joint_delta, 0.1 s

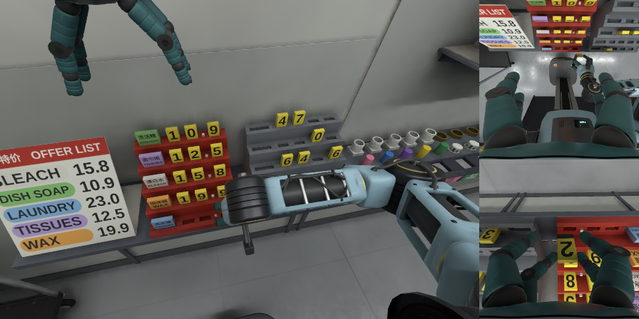R joints 60 34 -82 130 41 -99 -1, 383 -64 921, 39 -1 -92, 0 100 -1, 59, tips 18 -38 131, 19 37 131, -19 35 131, -19 -9 132. L joints 153 14 -123 78 -30 97 -42, 419 68 1289, 0 0 -100, 0 -100 0, 112, tips 19 66 131, 19 -66 131, -19 -66 131, -19 66 131. Torso joints 724. Base. Head -11 49. Camera 130 -16 1421, 65 -13 -75, -20 -98 0

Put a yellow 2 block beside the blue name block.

R509337483390488467537501t500499500i500501500m500487498r500511495 L500501500501500500500500 B500500500 E500499
